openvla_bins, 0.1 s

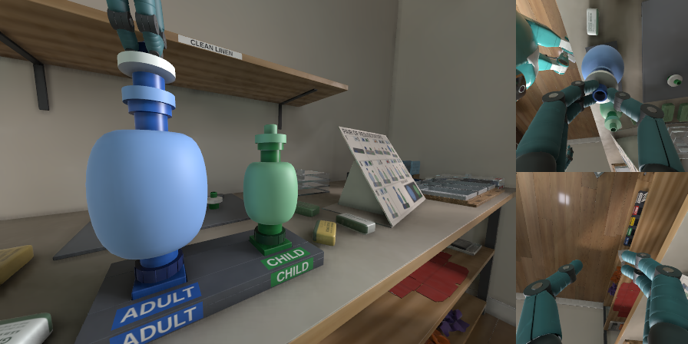R 413 41 153, 0 99 11, -67 -8 74, 56, tips 0 -37 146, 12 36 147, -12 36 147. L -129 -142 200, 3 100 8, -25 -7 97, 10, tips 0 14 144, 12 -12 145, -12 -14 145. Base. Camera 185, 0 -99 -11

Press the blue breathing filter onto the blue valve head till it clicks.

128 128 128 128 128 128 114 128 128 128 128 128 128 128 128 128 128 128 128 128 128 128 0 128 128 128 128 128 128 128 128 128 128 128 128
